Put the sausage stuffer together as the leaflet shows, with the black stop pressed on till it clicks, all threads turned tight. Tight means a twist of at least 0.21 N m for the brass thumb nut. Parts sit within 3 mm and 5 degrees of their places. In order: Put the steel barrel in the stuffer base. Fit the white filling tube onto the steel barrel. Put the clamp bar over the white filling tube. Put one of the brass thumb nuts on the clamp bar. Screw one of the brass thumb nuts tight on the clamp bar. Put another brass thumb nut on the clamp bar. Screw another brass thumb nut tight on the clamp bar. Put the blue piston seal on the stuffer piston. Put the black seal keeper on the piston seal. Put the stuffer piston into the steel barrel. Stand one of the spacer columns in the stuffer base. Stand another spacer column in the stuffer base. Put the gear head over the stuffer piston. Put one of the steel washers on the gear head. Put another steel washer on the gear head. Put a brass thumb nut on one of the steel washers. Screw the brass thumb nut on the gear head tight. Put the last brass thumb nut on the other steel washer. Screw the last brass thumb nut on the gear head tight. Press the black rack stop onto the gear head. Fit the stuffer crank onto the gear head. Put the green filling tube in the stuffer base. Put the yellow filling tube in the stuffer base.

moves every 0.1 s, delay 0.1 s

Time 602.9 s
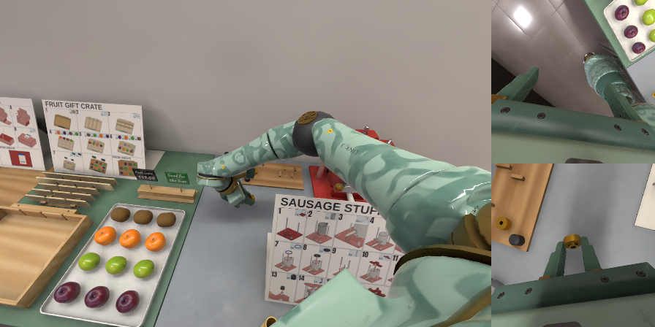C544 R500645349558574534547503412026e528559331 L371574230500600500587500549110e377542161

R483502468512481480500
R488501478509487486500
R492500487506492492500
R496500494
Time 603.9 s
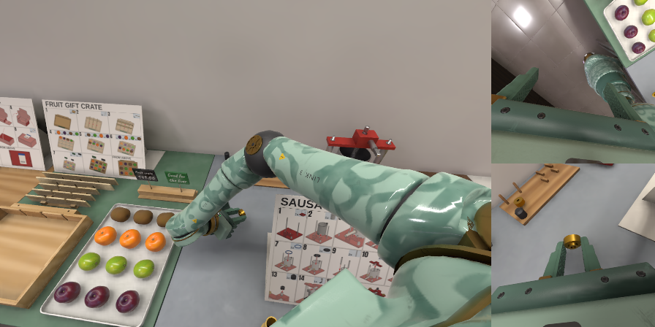C544 R495646341563558552562502422026e510563321 L371574230500600500587500549110e377543161

R501505499
R501505499500499499500
R501505499499500499500
R500505498
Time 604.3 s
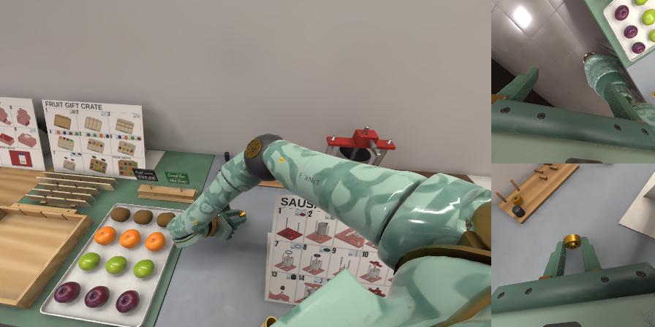C544 R496648341563558552563501422026e510565320 L371574230500600500587500549110e377542161

R500505499499500500500
R501505499
R501505499
R501505499
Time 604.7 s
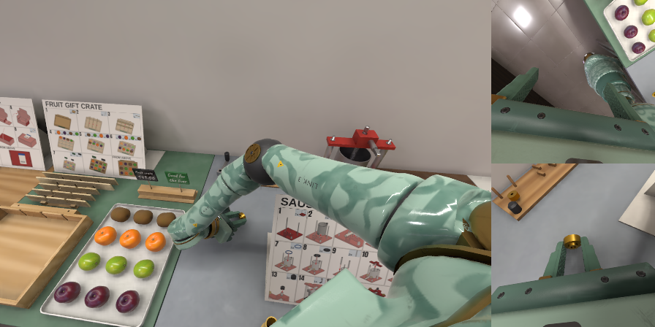C544 R496650340563558551562500422026e510567319 L371574230500600500587500549110e377542161

R500505499
R500505500
R500505500
R500504500
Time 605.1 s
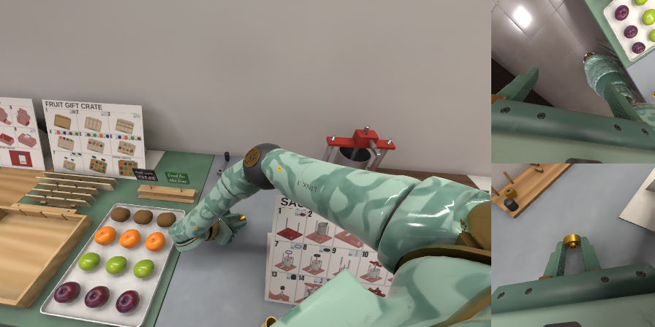C544 R496653340564558551562500422026e509569318 L371574230500600500587500549110e377542161

R500500500
hold
hold
hold
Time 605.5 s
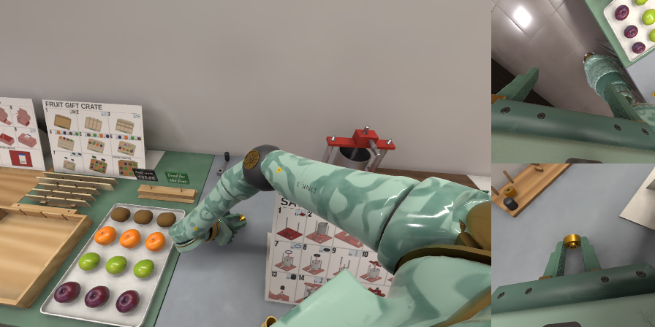C544 R496653340564558551562500422026e509569318 L371574230500600500587500549110e377542161

hold
hold
R501500500500500500520
hold
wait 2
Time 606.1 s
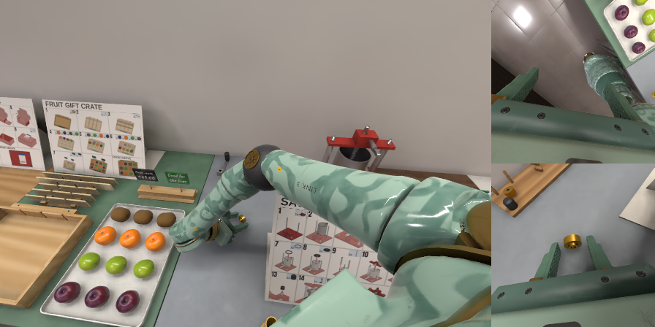C544 R496653340564558551562500422046e509569318 L371574230500600500587500549110e377542161

R500499500499500500500
R500498500497500503500
R501496500494500507500
R502493501488500514500
R502491501483500521500
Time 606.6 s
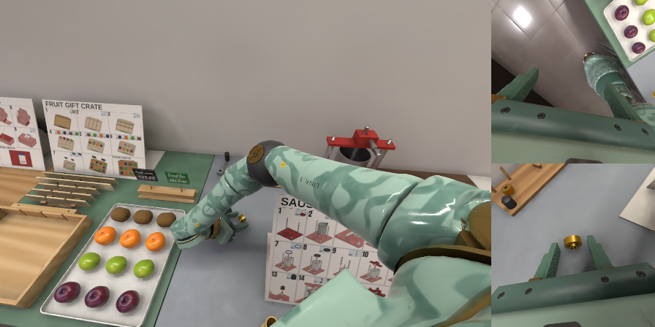C544 R496652340559566547563500422046e517565324 L371574230501600500587500549110e377543161

R502489501479501525500
R502489501478501526500
R502490502478501527500
R502492501477500528500
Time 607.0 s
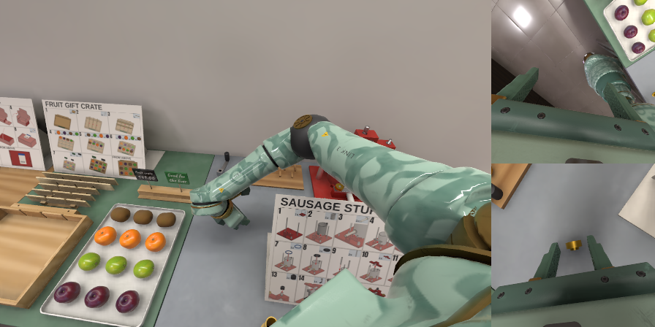C544 R496647340530592524562499422046e544559334 L371574230501600500587500549110e377543161

R502495500477500528500
R503497500477500527500
R503499500477500527500
R502499500477501528500
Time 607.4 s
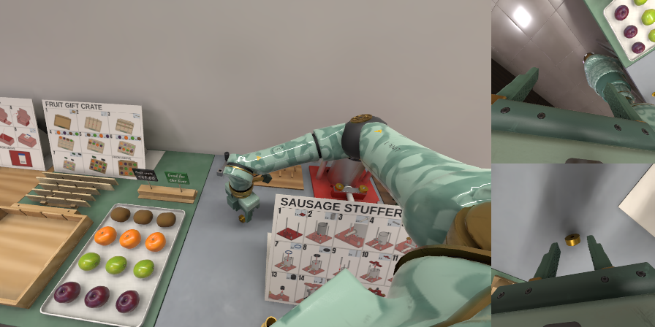C544 R496645340492599492563499422046e568563331 L371574230501600500587500549110e377543161

R501500499477501528500
R501500499478501526500
R501500500483501521500
R500500500489501515500
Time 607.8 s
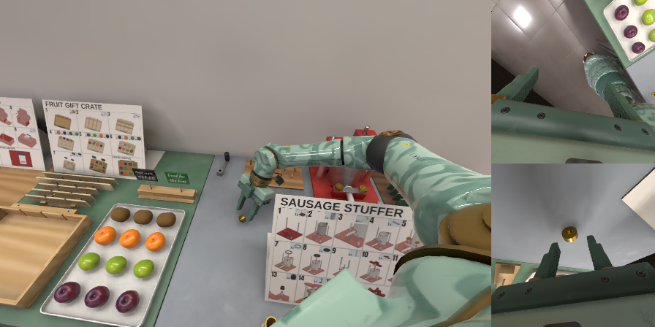C544 R497644341457582464562499422046e577570326 L371573230500600500587500549110e377543161

R500500500494500508500
hold
hold
hold
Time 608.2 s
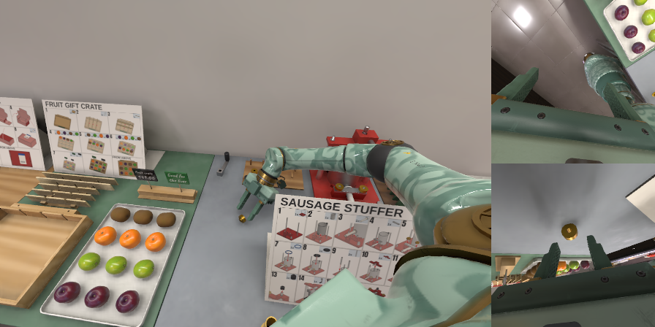C544 R497644341449575458563499422046e577572325 L371574230500600500587500549110e377542161

hold
hold
R501500499
hold
R500500499
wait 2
R499503499
R498508498
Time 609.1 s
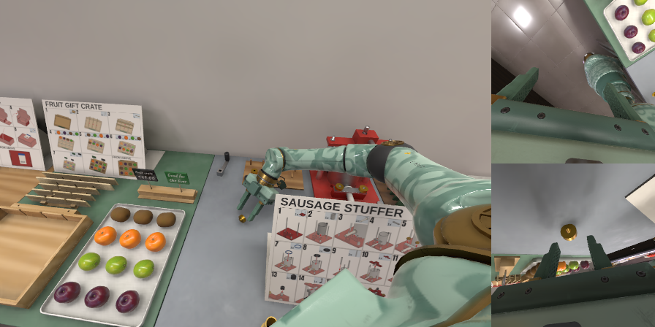C544 R497644341449575458563499422046e577572325 L371574230500600500587500549110e377542161

R496513498
R495514498
R495513498
R497510498
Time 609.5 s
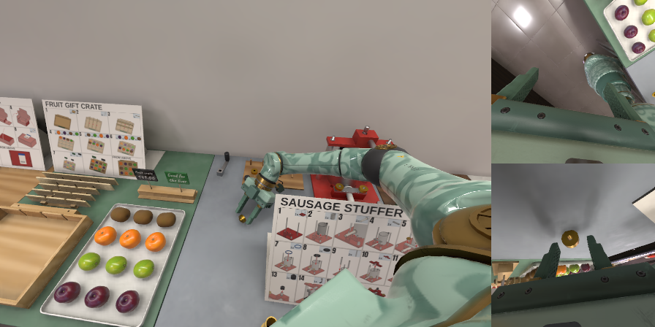C544 R495650340449575458563499422046e573575324 L371574230500600500587500549110e377542161

R498505498
hold
R500500500
R501500501500500500460
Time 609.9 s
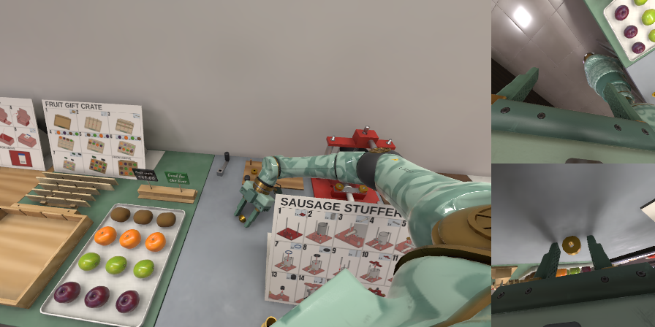C544 R494652339449575458563499422046e573576324 L371574230500600500587500549110e377543161

R500499500500500500460
R500499500500500500465
hold
hold
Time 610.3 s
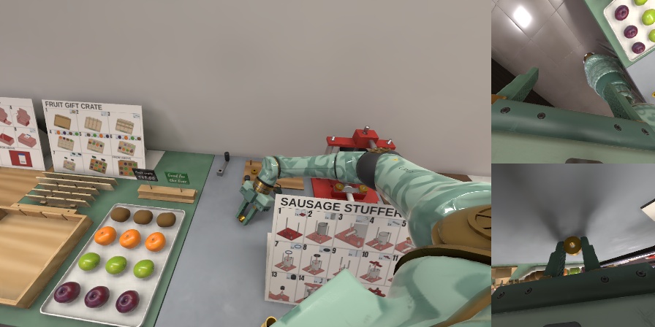C544 R494652340449575458563499422026e573576324 L371574230500600500587500549110e377542161

hold
hold
hold
R500499500
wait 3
R500493500
R501486501
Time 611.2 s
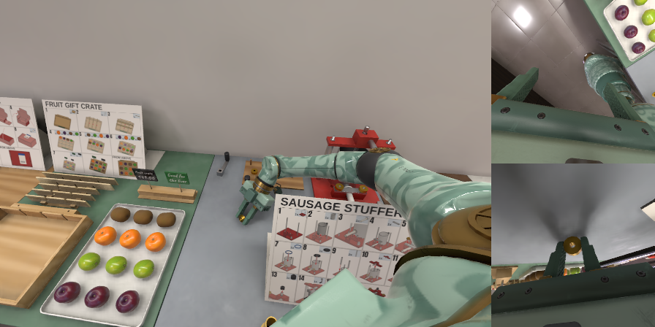C544 R494651340449575458563499422026e573576324 L371574230500600500587500549110e377542161

R508478504502499498500
R518472507505497495500
R532468513508496491500
R543468518510494488500
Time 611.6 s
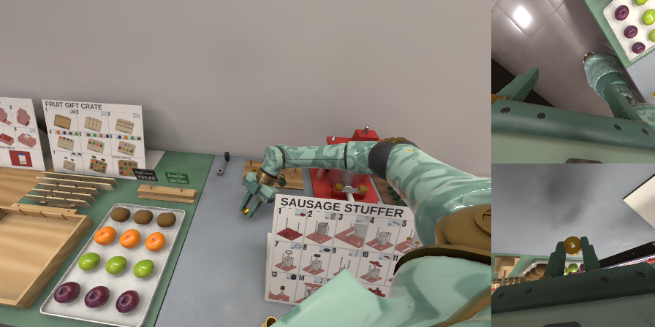C544 R501640343455581462565500424026e580567326 L371574230500600500587500549110e377542161

R549468519511493488500
R550467518510493488500
R551466516510494489500
R550466516509494490500
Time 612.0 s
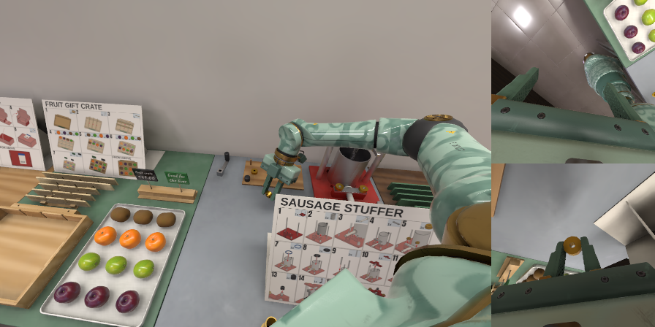C544 R522626350473592473571500430026e592554324 L371574230500600500587500549110e377542161

R550466515509493491500
R551465514509493491500
R551465513510494491500
R551465512510494491500
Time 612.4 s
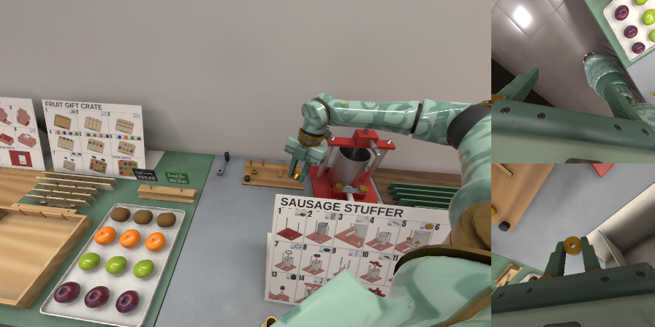C544 R543612356486598485578501437026e603545317 L371574230500600500587500549110e377542161

R551466512510493492500
R552466511510492492500
R554467511511492491500
R554469511513492491500
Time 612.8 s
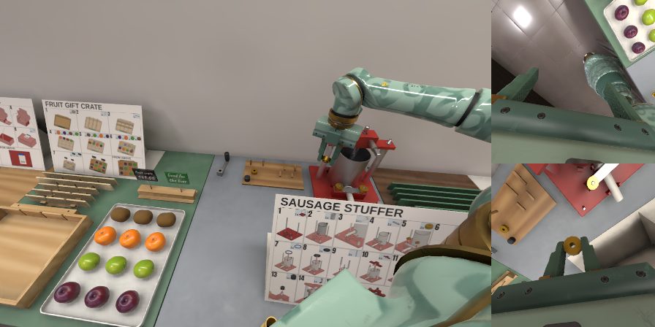C544 R565598360499600500584501446026e613540306 L371574230500600500587500549110e377542161

R556471511515491491500
R558474512517490490500
R560479513519489490500e522501460
R561485514522488490500e521506454
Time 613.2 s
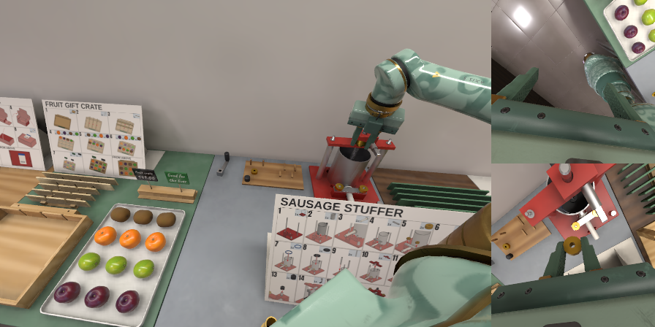C544 R589588365510596525591501458026e622539291 L371573230501600500587500549110e377542161

R560494515526487490500
R556502515529487490500
R547508513527488492500
R535510511523490494500
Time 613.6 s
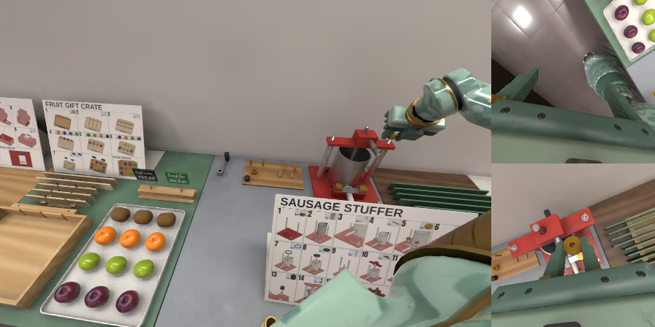C544 R611588371515578561597501475026e628543271 L371574230500600500587500549110e377543161

R523509508517493496500e503516475
R514507505511496498500e499514485
R507503502505498499500e500508492
hold
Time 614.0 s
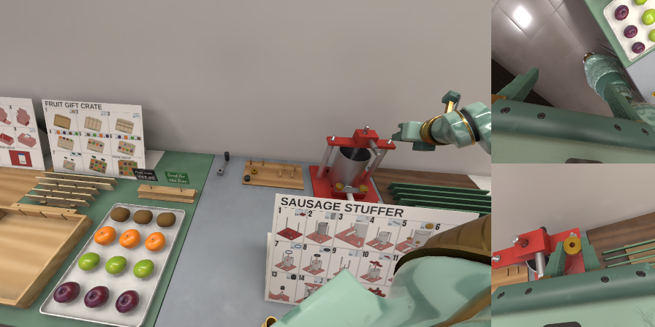C544 R618591374513566574598501482026e629548263 L371573230500600500587500549110e377542161

hold
hold
R500502505
R501503510500500501500
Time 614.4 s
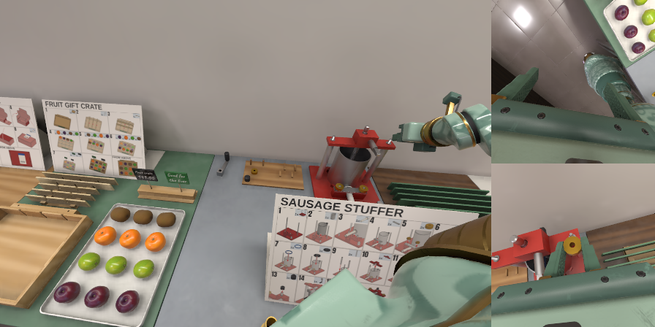C544 R619591374513566574598501482026e629548264 L371573230500600500587500549110e377542161

R501505517
R501506521500500501500
R501507517
R501507510
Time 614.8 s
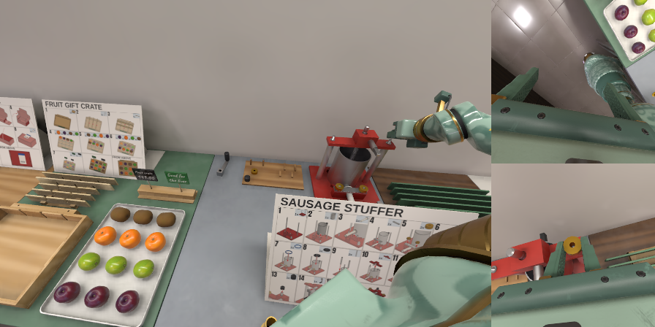C544 R619594382512566574598503482026e628548271 L371573230500600500587500549110e377542161

R501504503
R500501500
hold
hold
R500500500
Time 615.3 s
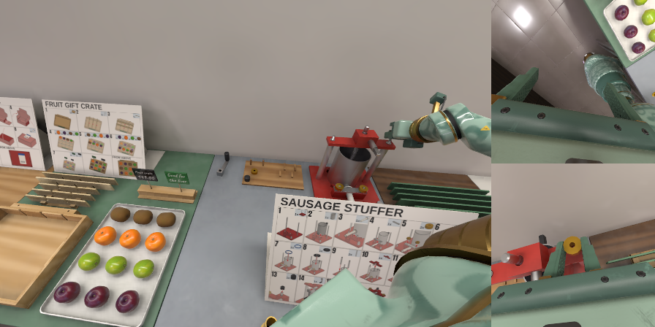C544 R619595383512566574598503482026e628548272 L371573230500600500587500549110e377542161

R500502500
R500503500
R500504500
R500505500
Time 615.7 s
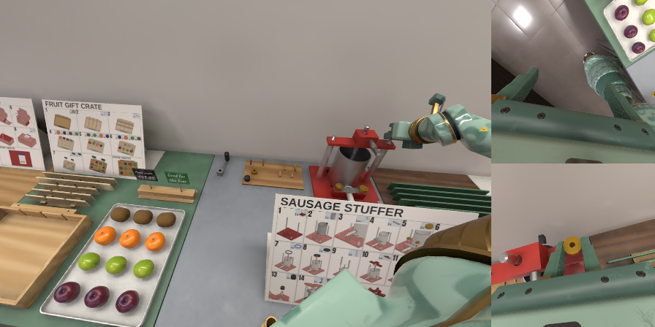C544 R619597383512566574598503482026e627548273 L371573230500600500587500549110e377542161

R500505499
R500504499
R500504499
R500505500
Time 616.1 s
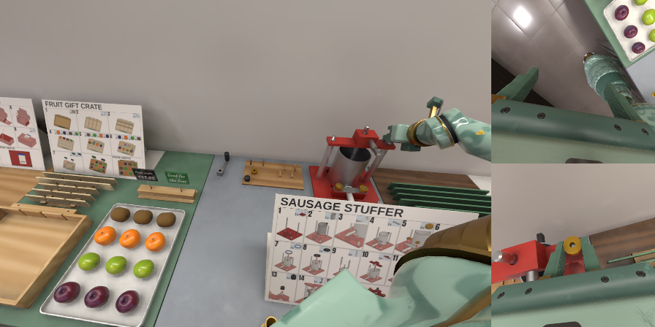C544 R619599383512566574598503482026e627548273 L371573230500600500587500549110e377542161

R500505500
R500504500
R500499500
hold
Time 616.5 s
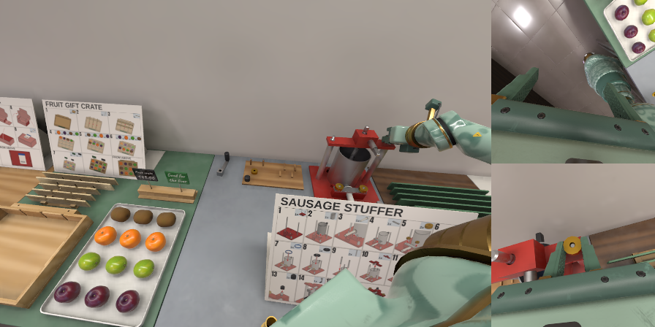C544 R619600383512566574598503482026e627549273 L371573230500600500587500549110e377542161

hold
hold
hold
hold
R500500500500500501510
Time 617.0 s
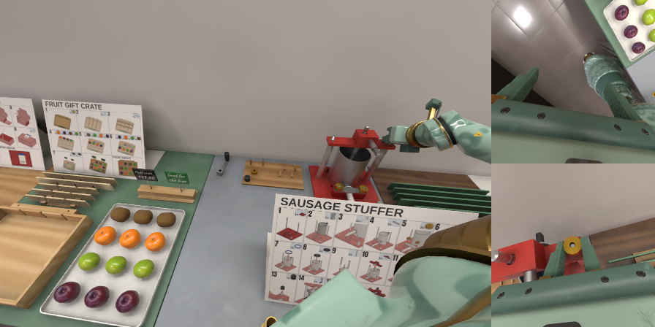C544 R619600383512566574598503482026e627549273 L371573230500600500587500549110e377542161

hold
R500500499500500500500
hold
R500499500498501500500
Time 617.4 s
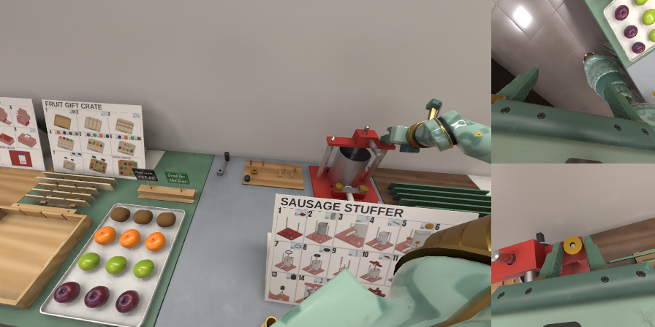C544 R619600383512566574598503482036e627549273 L371573230500600500587500549110e377542161

R500499500493502501500
R500500500486506503500
R500501499478510506500
R499502498472512508500
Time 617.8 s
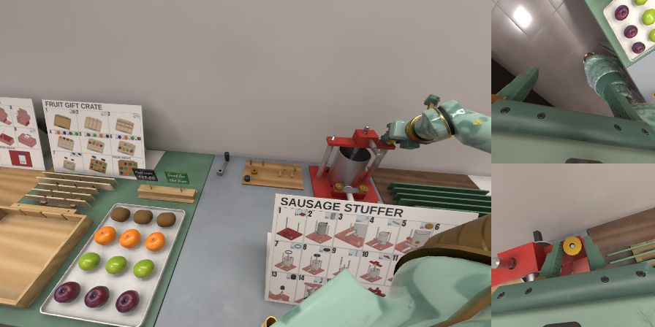C544 R619599383514579560596503474036e626545280 L371573230500600500587500549110e377542161

R498502498469512510500
R498502497468513512500
R497503497469513513500
R497502497475511512500
